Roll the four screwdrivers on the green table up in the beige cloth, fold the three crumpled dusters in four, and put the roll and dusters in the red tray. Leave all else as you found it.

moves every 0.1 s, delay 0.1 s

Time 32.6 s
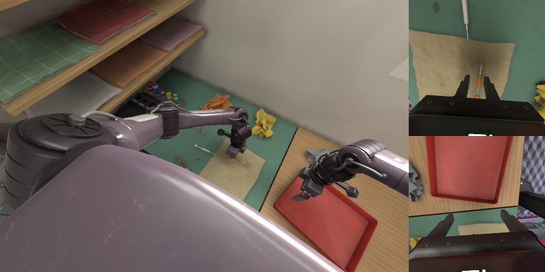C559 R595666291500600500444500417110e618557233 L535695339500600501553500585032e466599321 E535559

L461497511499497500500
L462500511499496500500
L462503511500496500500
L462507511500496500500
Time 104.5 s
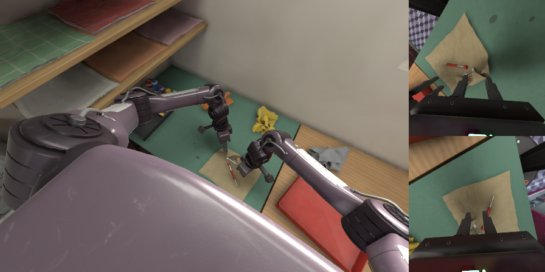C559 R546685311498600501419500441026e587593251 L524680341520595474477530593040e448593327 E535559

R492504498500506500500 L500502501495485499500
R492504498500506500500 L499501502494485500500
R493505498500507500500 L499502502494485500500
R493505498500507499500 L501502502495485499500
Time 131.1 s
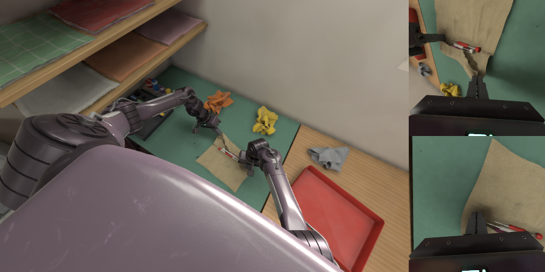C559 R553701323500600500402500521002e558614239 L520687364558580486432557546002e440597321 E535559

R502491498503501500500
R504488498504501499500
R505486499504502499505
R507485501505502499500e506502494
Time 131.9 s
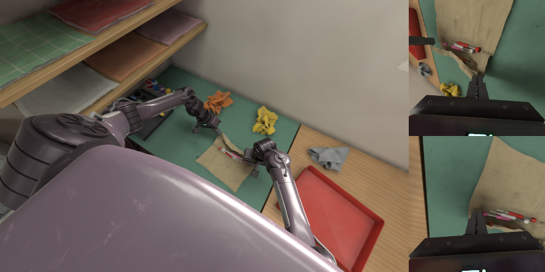C559 R558691324502599512403499526002e561617231 L520687364558580486432557546002e440597321 E535559

R512490505504502499500
R513493506505502499500
R513496508505502499500
R513498509505502499500
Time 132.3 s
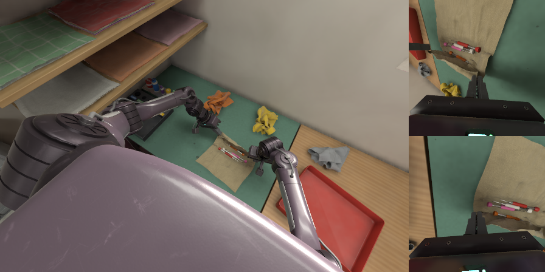C559 R563687328504598518404499529002e563617229 L520687364558580486432557546002e440597321 E535559

R513499509505503498500
R513499509504503498500
R512499509504502499500
R509500506503502499500
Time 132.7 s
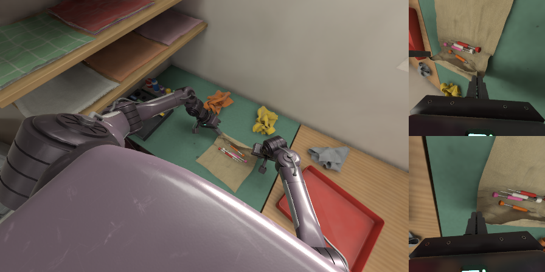C559 R569687332507597524405499532001e565616230 L520687364558580486432557546002e440597321 E535559

R506499503
R503499501501501500500
hold
hold
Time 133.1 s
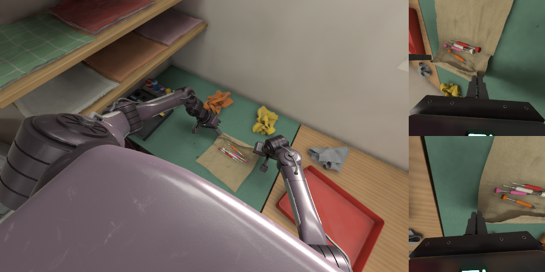C559 R571687334508596526406498534001e567616232 L520687364558580486432557546002e440597321 E535559

hold
hold
hold
hold
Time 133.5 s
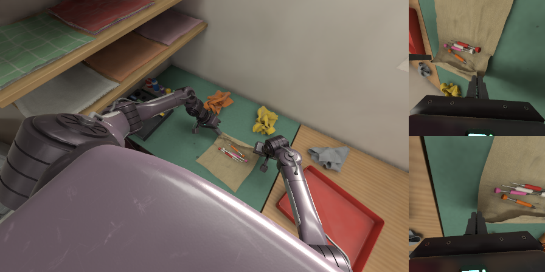C559 R571687334508596526406498534001e566616231 L520687364558580486432557546002e440597321 E535559

R503500501502501499500 L501499502501499500500
R506501504503502499500 L503500506502499500500
R509504506504504498500 L505502510503499500500
R510505508506505498500 L506503512504498500500
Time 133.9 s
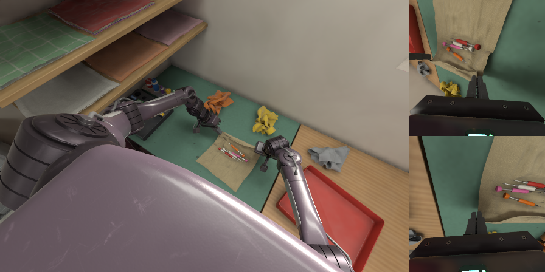C559 R572688335509596528407498535002e567615232 L521687366558580487432557547002e441598321 E535559

R511507508506505498500 L505504512504497500500
R510508508506505498500 L503506511504497500500
R509509506506506498500 L503508509505498500500
R509510505506506498500 L502509508505498501500
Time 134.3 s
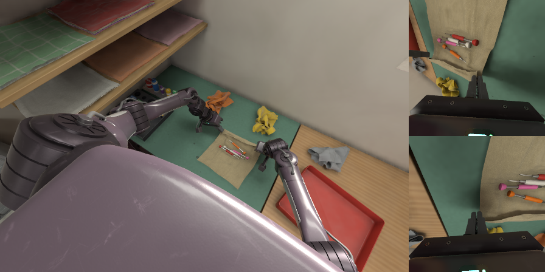C559 R576692340514592536410497542002e568614233 L524691371559581493431554548002e445598322 E535559

R509511504506505498500 L501510508505497501500
R509511503505505498505 L501511507505497501500
R507509501503504498500 L499509505
R506506499502503499500 L498505503502498501500
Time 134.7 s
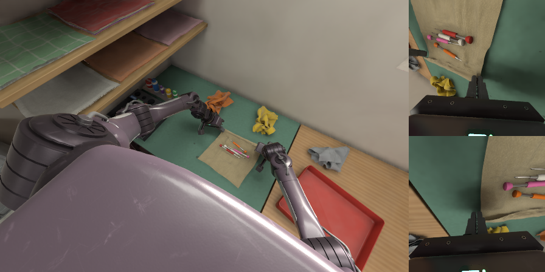C559 R579697343519589543412495548002e568614235 L526696374559581500430551549002e448600321 E535559

hold
R503500497500501499505 L496500500
hold
hold
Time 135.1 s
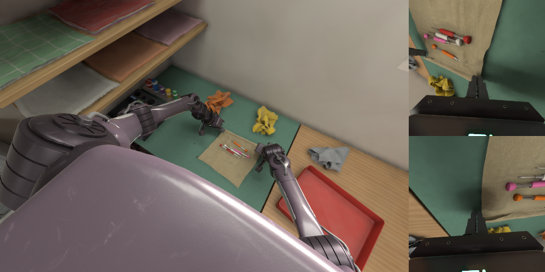C559 R579698344520588544413495549002e567613236 L526696375559581501429551549002e450600321 E535559

hold
hold
R503499497500501500526
hold
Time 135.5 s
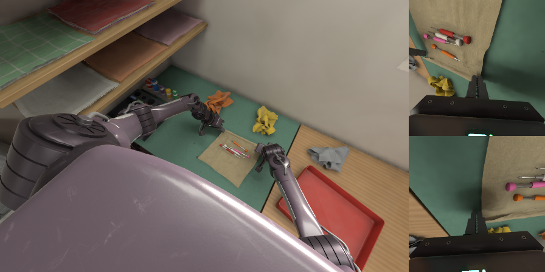C559 R580698343520588543413496549009e567613236 L526697375558581502429550549002e450600321 E535559

hold
hold
hold
hold
hold
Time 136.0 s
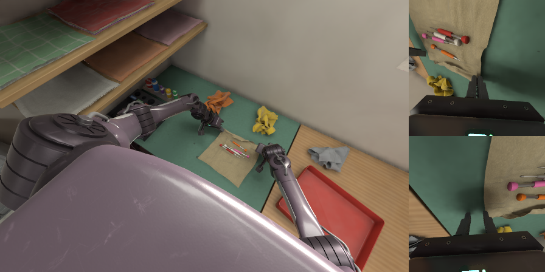C559 R580698343520588543413495549028e567613236 L525697375558581502428550549002e449600321 E535559

hold
hold
R499499499
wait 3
R499491497499498499500
R498484496497495499500
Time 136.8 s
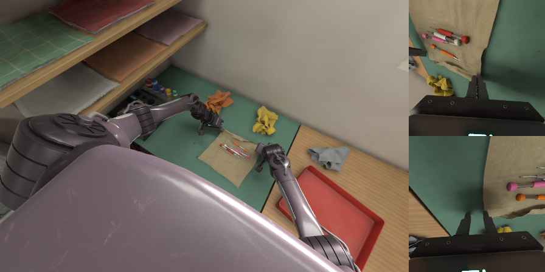C559 R580698343520588543413495549028e567613236 L525697375558581502428550549002e449600321 E535559

R496483494496491498500
R495485493495488497500
R493490494494486496500
R493496495495486496500
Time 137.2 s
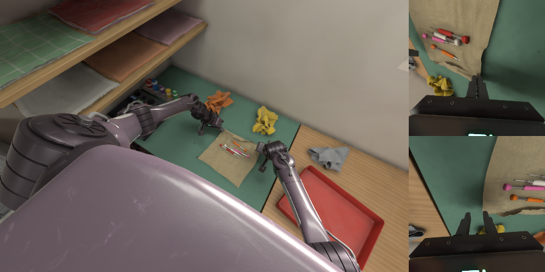C559 R578692342518590541407501538028e570614233 L525697375558581502429550549002e449600321 E535559

R492498495495486497500
R492498494495486497500
R491498494495486496500
R491499494495486496500
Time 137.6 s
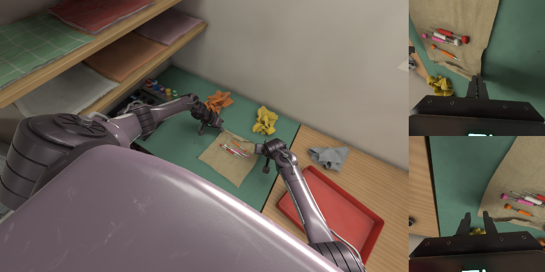C559 R574691340514592537402509516028e572613233 L525697375558581502428550549002e449600321 E535559

R492498496495487496500
R491498496495487497500
R489499496494486497500
R490499496494486496500e502494512
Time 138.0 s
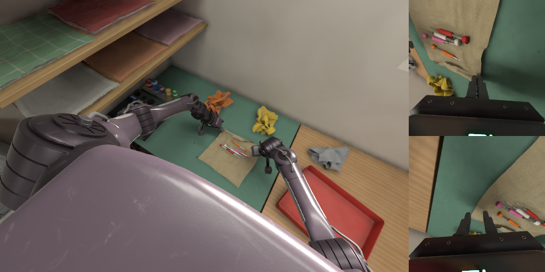C559 R570690338513594532401515494028e573612234 L525697375558581502428550549002e449600321 E535559

R489498497495486496500e502494512
R489499496495486497500
R488498497495486497500
R488499497495486497500
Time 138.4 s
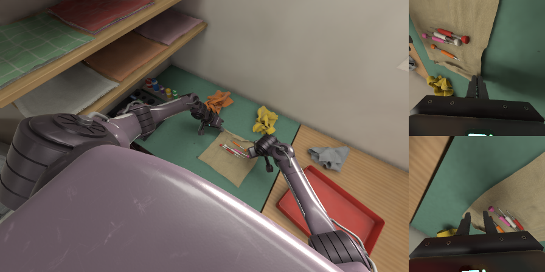C559 R565690337512596527406520471028e573610238 L525696375558581502428550549002e449600321 E535559

R488499497495487497500
R487499498495487496500
R486499498495486496500
R487498498495486496500
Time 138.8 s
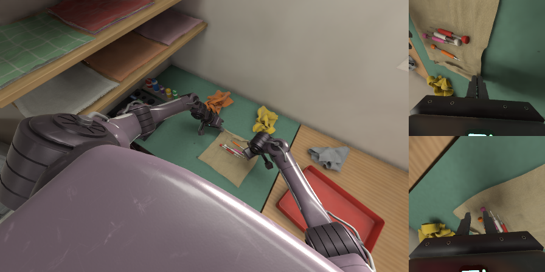C559 R560690336512597523414521453028e572608242 L525696375558581502428550549002e449600321 E535559

R486498499495486497500
R487499499495487497500
R490499499496490497500
R494499498497494498500
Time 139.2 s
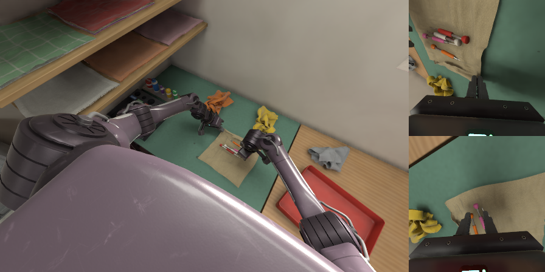C559 R553690336513598517430522432028e569606248 L525696375558581502428550549002e449600321 E535559

R498499498
R500499499500499500500
hold
R500499498
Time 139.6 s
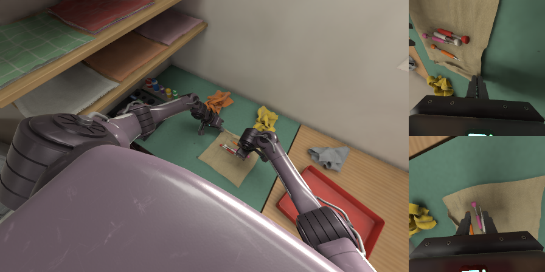C559 R552690336514598515434521428028e567605249 L525696375558581502428550549002e449600321 E535559

hold
R500499499501500500496
R501499503502499499500
R503501506503499498500
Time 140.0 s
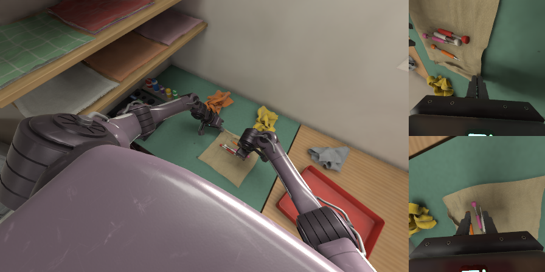C559 R552690336514598516434521428028e568605249 L525696375558581502428550549002e449600321 E535559

R503503509504498496500
R503505509505497495500
R504506509506497496500
R505507508505498496500
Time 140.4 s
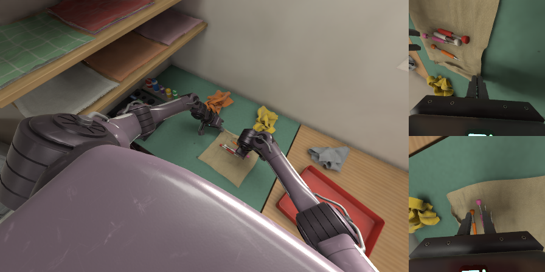C559 R553692341519596522438529427024e567604251 L525696375558581502428550549002e449600321 E535559

R504508506504499497500
R503509505503499499500
R503510503
R502509502
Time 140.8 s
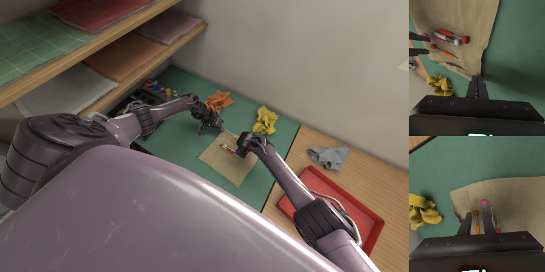C559 R554696344522593528441536427024e565602253 L525696375558581502428550549002e449600321 E535559

R502510499
R502500499
R502501497
R500499499
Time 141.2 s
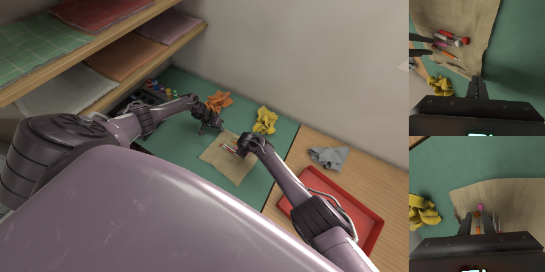C559 R555697345522593528441536427024e564602255 L525696375558581502428550549002e449600321 E535559

hold
hold
hold
hold
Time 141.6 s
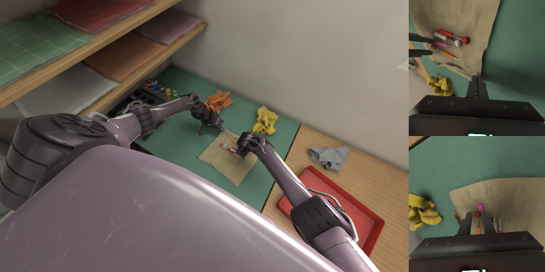C559 R555697345522593528441536427024e564602254 L525696375558581502428550549002e449600321 E535559

hold
R498490496500500500510
R496480493
R494474486498500501500 L500498498
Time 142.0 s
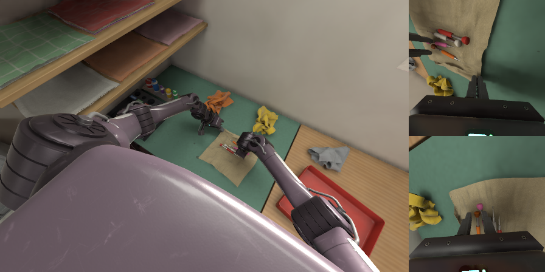C560 R554696345522593528441536427024e566602253 L525696375558581502428550549002e449600320 E535559

R492471479496499503500
R494474472495498504500
R499479466494498505500
R504484463494498505500
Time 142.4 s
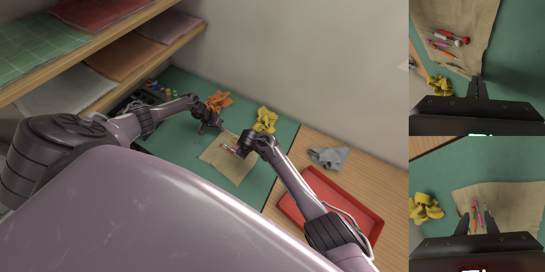C559 R552685338519595525441531425034e572607245 L525696375558581502428550549002e449600321 E535559

R507487462494498504500
R508490461494498503500
R509493460495498503500
R511495460495499503500
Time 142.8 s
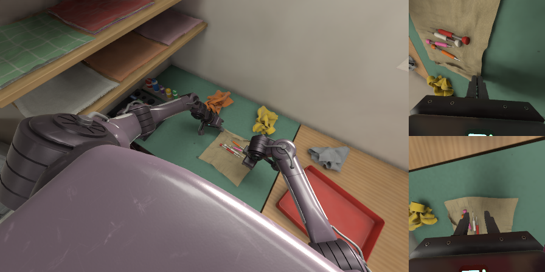C559 R554678321512598516442520421034e572614232 L525696375558581502428550549002e449600321 E535559

R511496461495499503500e477514474
R511498461496499503500e468514472
R511499462496499503500e465512473
R509500471497499502500e473506482
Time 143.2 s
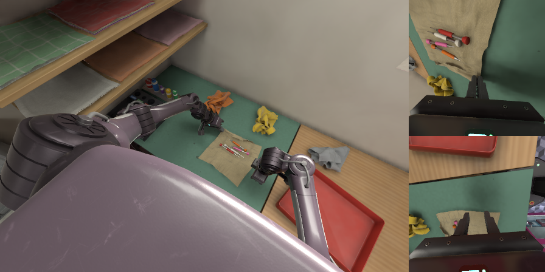C559 R559676304507599511443513419034e563620219 L525696375558581502429550549002e449600321 E535559

R505500481498499501500e484503490
R503500491
hold
R500500499
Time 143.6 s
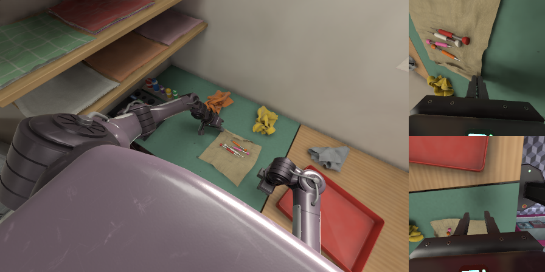C559 R562676296505600508444509418034e554622213 L525696376558581502428550549002e449600321 E535559

hold
hold
hold
L500499498500500500520
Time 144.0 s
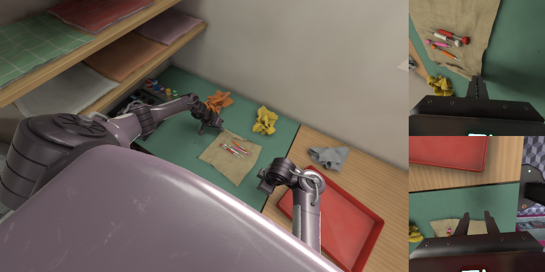C559 R562676295505600507444509418034e554622212 L525696375558581502428550549002e449600321 E535559

hold
hold
hold
hold
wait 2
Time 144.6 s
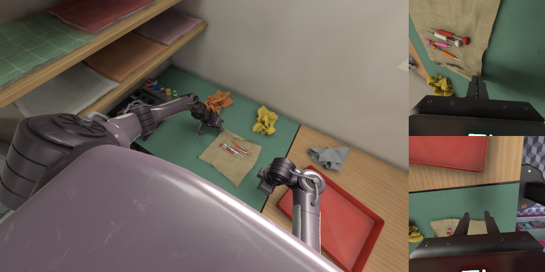C559 R562676295505600507444509418034e554622212 L525696375558581502429550549002e449600321 E535559

hold
hold
hold
hold
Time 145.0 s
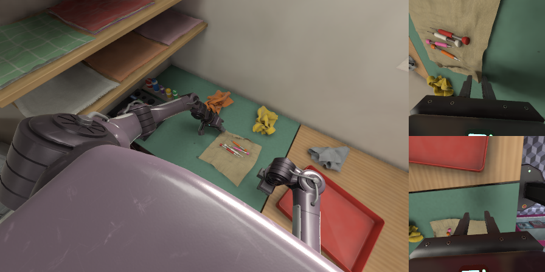C559 R562676295505600507444509418034e554622212 L525697375558581502428550549022e449600321 E535559

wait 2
L495492499
L490485500
L488481500501502501500
L488480498502504502500
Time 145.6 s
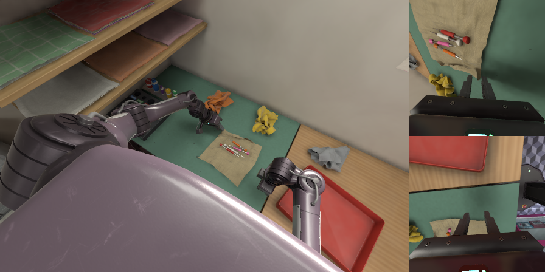C559 R562676295505600507444509418034e554622212 L522693376558581502429550549022e445599321 E535559

L493483498504508503500
L499489496506512505500
L504491495507513506500
L505493495507514506500
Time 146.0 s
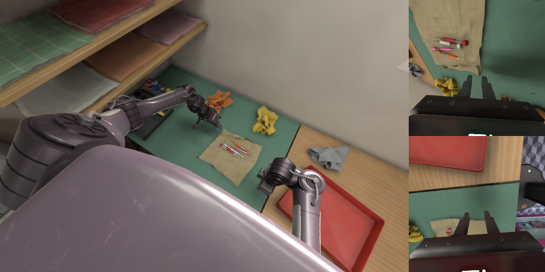C559 R562676295505600507444509418034e555622212 L520686375553585500433542562022e440596322 E535559

L506493494507514506500
L506493494507513506500
L506494493506513506500
L507495492506514506500
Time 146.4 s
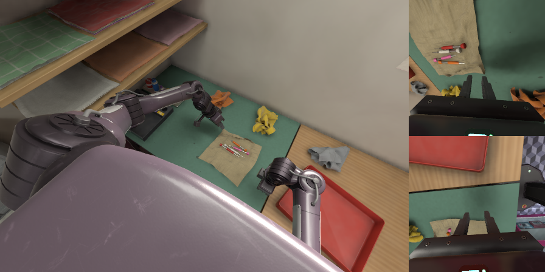C559 R562676295505600507444509418034e554622212 L523684373545590499445528579022e442594325 E535559

L509495493507514506500
L509496493507513506500
L508497492507513506500
L508497492507513506500
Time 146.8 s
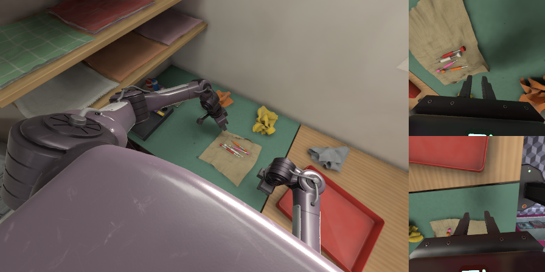C559 R562676295505600507444509418034e554622212 L526682371536593500461515591022e446592327 E535559

L508498492507513506500
L507498493506514506500
L507499492505515506500
L508499492503515505500
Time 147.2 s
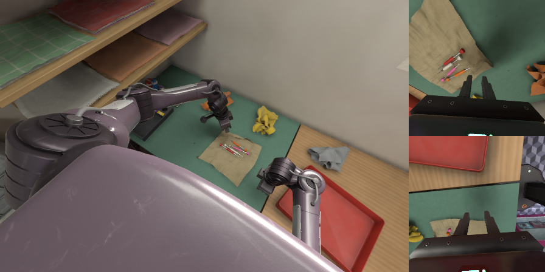C559 R562676295505600507444509418034e554622212 L530682368527596502481503598022e450591329 E535559

L507500492502515505500
L507501492502515505500
L507501492502515505500
L507502491502515505500
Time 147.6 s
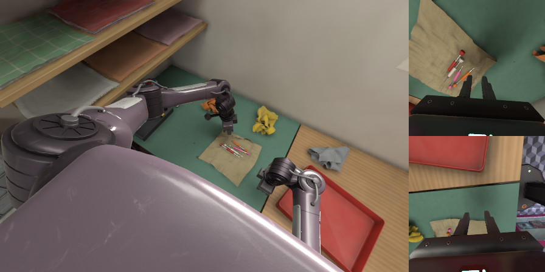C559 R562676295505600507444509418034e554622212 L533683365520598500504500600022e457589330 E535559

L507502491502515505500
L507503491502515505500
L508504491502515504500
L508505490501516504500
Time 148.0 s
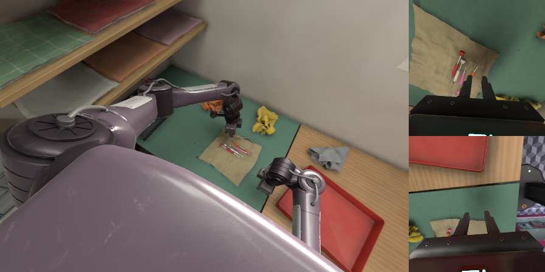C559 R562676295505600507444509418034e554622212 L536685362512599499528498596022e465588331 E535559

L507504490501516505500
L508505490502515505500
L508506490502515505500
L507506490502514504500
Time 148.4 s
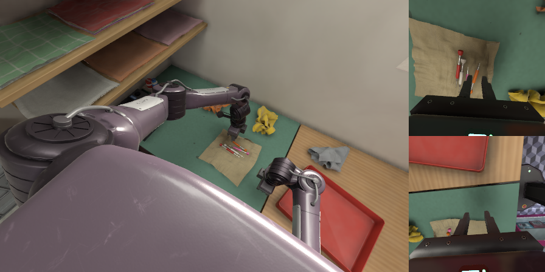C559 R562676295505600507444509418034e554622212 L540687358505600499550499586022e475587329 E535559

L506504492502511503500
L503502495501507502500
L501501497
hold
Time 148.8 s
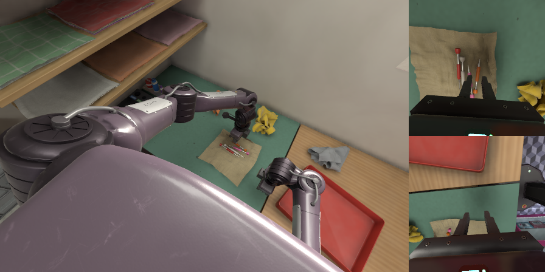C559 R562676295505600507444509418034e554622212 L542689355500600500563500578022e481587327 E535559

L499499498500500500500
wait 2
L499499499
L499500500
L498503501
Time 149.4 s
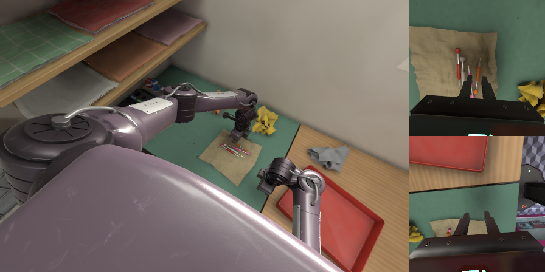C559 R562676295505600507444509418034e554622212 L542690355500600500563500578022e482587327 E535559

L498506501
L497508501500501500500
L498510501
L498511501
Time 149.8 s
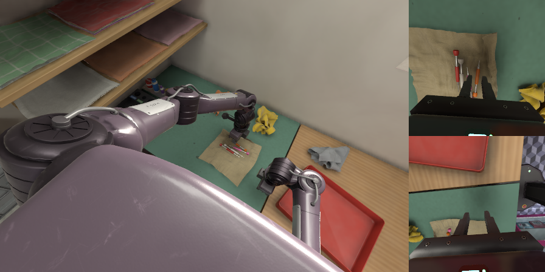C559 R562676295505600507444509418034e554622212 L542693356500600500563500578022e484587325 E535559

L499511500
L499511499
L499508498
L498505498
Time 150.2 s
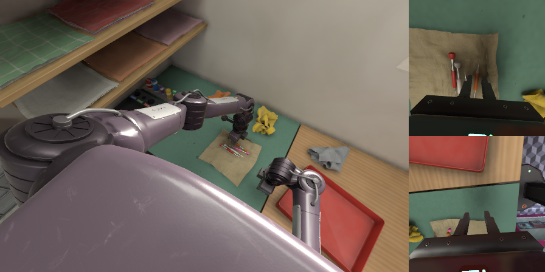C559 R562676295505600507444509418034e554622212 L541698357500600500563500578022e489589321 E535559

L498502498
hold
hold
hold
L499498498
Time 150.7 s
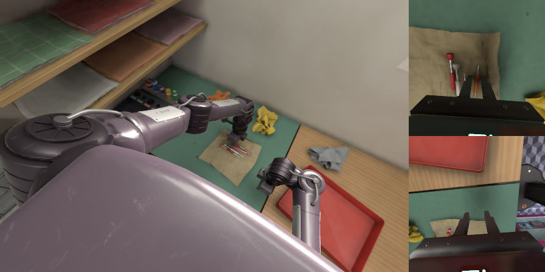C559 R562676295505600507444509418034e554622212 L541700357500600500563500578022e492589320 E535559

L499498498500500500496
hold
hold
hold
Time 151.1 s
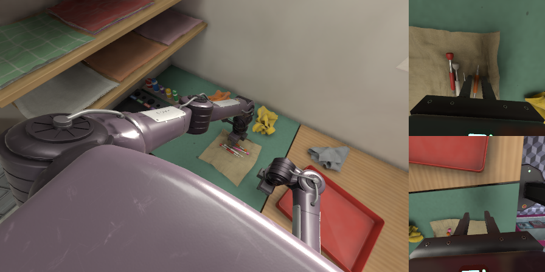C559 R562676295505600507444509418034e554622212 L542700357500600500563500578022e492589319 E535559

hold
L498498498501500500496
hold
L498498498500500500497
